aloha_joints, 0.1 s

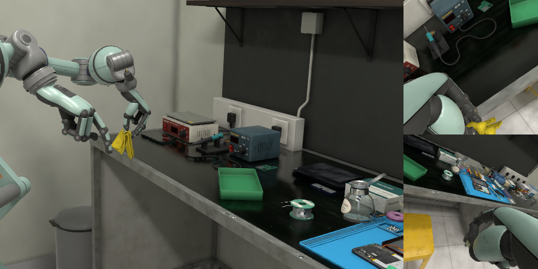R joints 92 57 -80 130 -117 84 -112, 488 -187 192, 1 0 -100, 100 9 1, 0, tips 33 78 94, 29 109 121, 5 40 64, -10 38 59. L joints 52 70 -46 128 67 -105 93, 420 333 103, -25 -24 -94, -66 -66 35, 3, tips 10 -34 125, 23 -50 125, 6 -54 126, -10 -43 56. Torso joints 318. Camera 911 -1066 460, -18 95 -23, 98 20 4
[0.901, 1.224, -0.802, 2.229, 1.170, -1.825, 1.621, 0.03, 0.010, -0.034, 0.125, 0.023, -0.050, 0.125, 0.006, -0.054, 0.126, -0.010, -0.043, 0.056, 1.610, 0.997, -1.395, 2.270, -2.039, 1.459, -1.962, 0.00, 0.033, 0.078, 0.094, 0.029, 0.109, 0.121, 0.005, 0.040, 0.064, -0.010, 0.038, 0.059, 0.318]

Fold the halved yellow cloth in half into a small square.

[0.898, 1.223, -0.804, 2.224, 1.172, -1.824, 1.623, 0.00, 0.017, -0.052, 0.119, 0.021, -0.043, 0.122, 0.005, -0.045, 0.122, -0.010, -0.043, 0.056, 1.610, 0.997, -1.395, 2.270, -2.039, 1.459, -1.962, 0.00, 0.033, 0.078, 0.094, 0.029, 0.109, 0.122, 0.005, 0.040, 0.064, -0.010, 0.038, 0.059, 0.318]
